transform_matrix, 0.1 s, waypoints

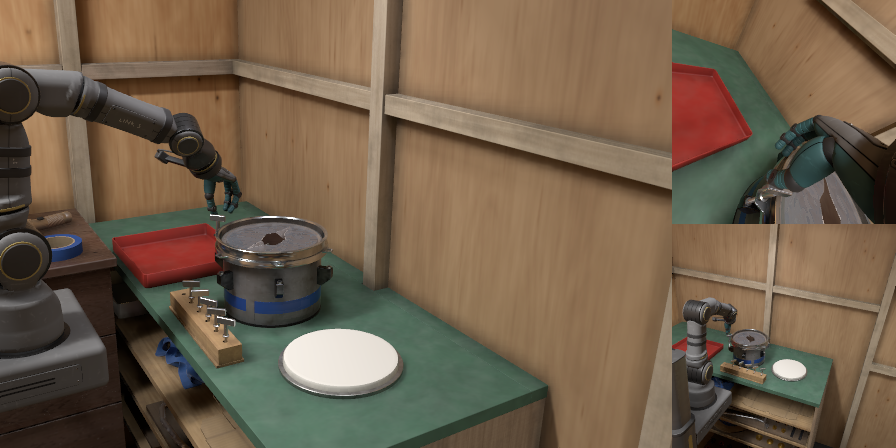R 472 100 185, 2 10 -99, 93 37 6, 27, tips 11 21 104, 20 60 105, 5 60 105. Base. Camera -50 -1180 618, 51 80 -32, 85 -53 2
matrix: -0.374 0.927 0.019 0.472 0.923 0.370 0.102 0.100 0.087 0.055 -0.995 0.185; gripper: 0.027; thumb: 0.011 0.021 0.104; index: 0.020 0.060 0.105; middle: 0.005 0.060 0.105
base: 0.000 0.000 0.000

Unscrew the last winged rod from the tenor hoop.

matrix: -0.372 0.928 0.017 0.464 0.924 0.369 0.102 0.073 0.089 0.054 -0.995 0.185; gripper: 0.029; thumb: 0.013 0.018 0.105
